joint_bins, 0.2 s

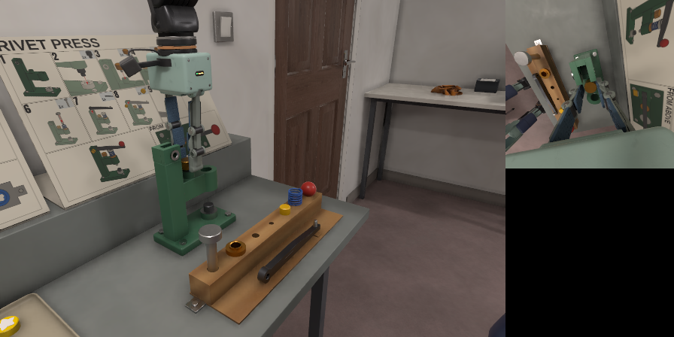R joints -35 60 -45 68 -138 -67 83, 642 135 165, 0 0 -100, 100 -6 0, 30. Torso joints 423. Base. Camera 222 540 375, 52 -77 -38, -83 -56 -1

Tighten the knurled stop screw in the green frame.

129 126 127 133 128 130 123 53 128 128 128 128
